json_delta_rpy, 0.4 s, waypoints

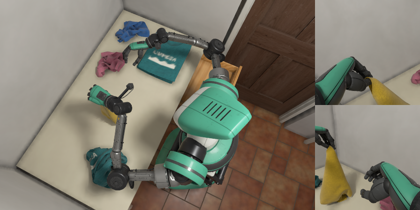R 547 -177 1110, 11 64 -76, 91 25 34, 30, tips 15 24 125, 21 69 126, 4 70 125, -13 70 121, -28 72 110. L 586 73 1171, 49 -16 -85, -87 -1 -50, 0, tips 16 -41 125, 22 -52 126, 6 -47 126, -13 -47 121, -28 -49 109. Base. Camera 136 351 2187, 15 -32 -93, -89 -45 2

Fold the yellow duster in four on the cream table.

{"right": {"position": {"x": -1.8, "y": -0.9, "z": 0.0}, "rotation": {"roll": 0.0, "pitch": 0.0, "yaw": -0.4}, "grip": 0.38, "thumb": {"thumb_x": 0.0, "thumb_y": -5.0, "thumb_z": 0.0}, "index": {"index_x": 0.0, "index_y": 5.0, "index_z": 0.0}, "middle": {"middle_x": 0.0, "middle_y": 4.5, "middle_z": 0.0}, "ring": {"ring_x": 0.0, "ring_y": 4.5, "ring_z": 0.0}, "little": {"little_x": 0.0, "little_y": 4.5, "little_z": 0.0}}, "left": {"position": {"x": 0.0, "y": 0.0, "z": 2.0}, "rotation": {"roll": -0.1, "pitch": -0.1, "yaw": -0.1}, "thumb": {"thumb_x": 4.5, "thumb_y": -37.6, "thumb_z": -21.3}, "index": {"index_x": -3.0, "index_y": 24.5, "index_z": -12.4}, "middle": {"middle_x": -1.4, "middle_y": 11.0, "middle_z": -6.2}, "ring": {"ring_x": 0.1, "ring_y": -0.3, "ring_z": 0.4}, "little": {"little_x": 0.5, "little_y": 0.0, "little_z": -0.1}}}
